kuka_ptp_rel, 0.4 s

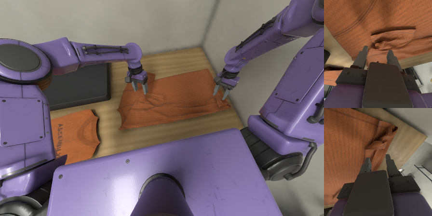R joints 147 16 -20 114 5 -57 57, 351 -402 891, -33 3 -94, -81 -53 27, 44. L joints 113 6 46 78 -17 -83 35, 483 36 883, -28 2 -96, -57 -80 16, 58. Torso joints 733. Base. Head -12 66. Camera 108 -13 1425, 40 -8 -91, -21 -98 0

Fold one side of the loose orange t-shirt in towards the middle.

R: PTP_REL {A1 0.32, A2 -3.57, A3 -2.76, A4 2.70, A5 4.18, A6 4.74, A7 8.32}
L: PTP_REL {A1 0.58, A2 2.04, A3 1.57, A4 3.65, A5 -5.64, A6 3.40, A7 -7.74}
L: GRIP(60.6)
